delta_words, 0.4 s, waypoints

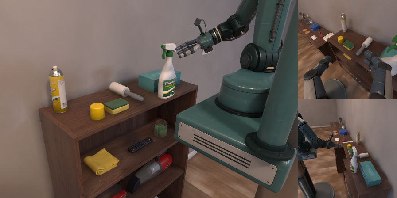R 132 181 854, -87 49 3, 3 0 100, 76, tips 0 -45 122, 10 45 123, -10 45 123. Camera 1497, 2 41 91, 100 -4 0

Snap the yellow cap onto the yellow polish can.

R left 129 down 70 near 22 tipaway 1 ccw 4 tipright 8 open 1t500499500i500501500m500501500
